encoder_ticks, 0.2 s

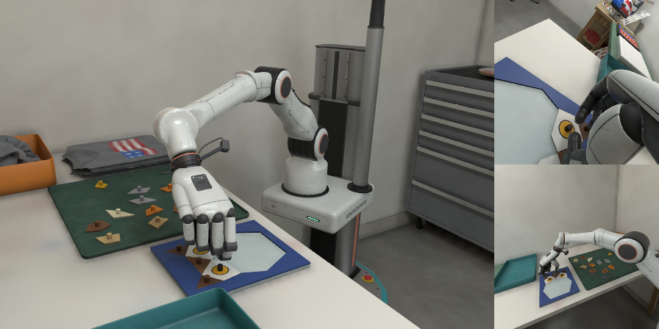R joints -4 42 57 18 77 -97, 779 194 42, 3 5 -100, 39 92 6, 6, tips 25 47 154, 25 87 157, 9 62 102, -14 56 88, -31 56 79. Torso joints 300. Base. Camera 1448 772 575, -75 -56 -35, -60 80 1
2002,2530,2697,2251,2921,948,6,25,47,154,25,87,157,9,62,102,-14,56,88,-31,56,79,300,0,0,2048

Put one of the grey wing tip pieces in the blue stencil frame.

2036,2450,2809,2272,2882,950,6,25,47,154,25,86,157,9,62,105,-14,56,91,-30,56,81,300,0,0,2048
